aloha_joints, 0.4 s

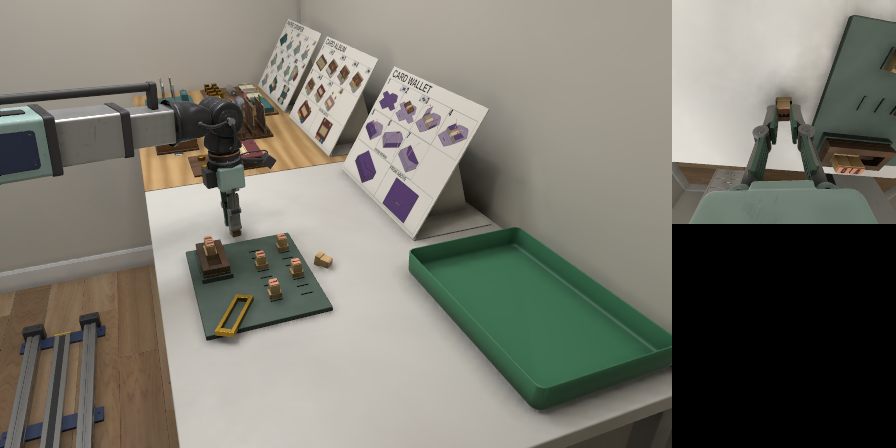R joints 70 85 96 65 0 -85 10, 261 -581 834, 0 0 -100, -98 -18 0, 15. Torso joints 627. Base. Camera -765 -445 1367, 83 -30 -47, -35 -94 -2
[1.222, 1.482, 0.096, 0.065, -0.002, -1.481, 0.173, 0.15, 0.627, 0.000, 0.000, 0.000]

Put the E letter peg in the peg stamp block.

[1.225, 1.548, 0.094, 0.063, -0.001, -1.546, 0.048, 0.08, 0.626, 0.000, 0.000, 0.000]
